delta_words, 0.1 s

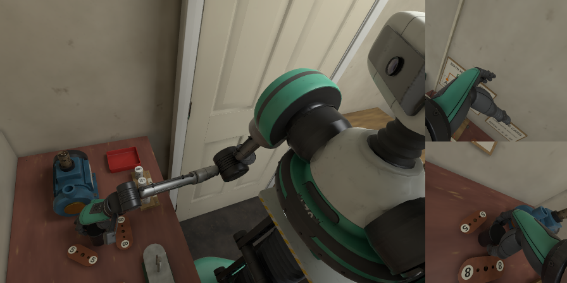R -223 765 327, 0 100 -1, -100 0 4, 49, tips 15 15 124, 24 79 125, 6 79 125, -10 43 56, -22 42 51. L -62 242 -74, -89 30 33, 37 8 93, 96, tips 15 12 123, 21 -106 124, 4 -106 125, -13 -107 122, -28 -104 102. Base. Camera 1671, 12 69 71, 98 -18 0

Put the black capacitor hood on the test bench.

R left 1 up 21 away 1 tipaway 0 open 13t500494500i500505500m500505500r500498504l500499503 L right 0 B500500500
